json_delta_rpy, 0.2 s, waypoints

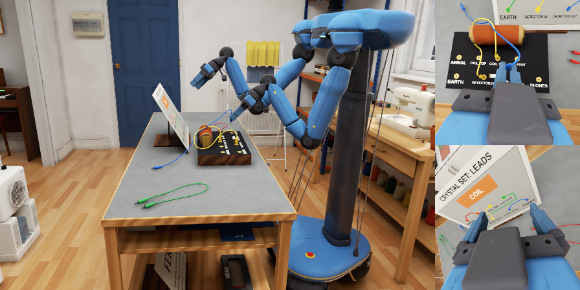R 645 -215 270, 71 0 -70, -27 -93 -27, 94. L 482 40 155, 70 3 -71, -12 -98 -16, 11. Base. Camera 701 1490 493, -10 -95 -31, -100 10 1

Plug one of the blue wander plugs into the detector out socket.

{"right": {"position": {"x": 0.1, "y": 0.1, "z": 0.0}}, "left": {"position": {"x": -17.3, "y": -8.1, "z": -20.9}, "rotation": {"roll": -7.8, "pitch": 2.7, "yaw": 7.8}, "grip": 0.00}}
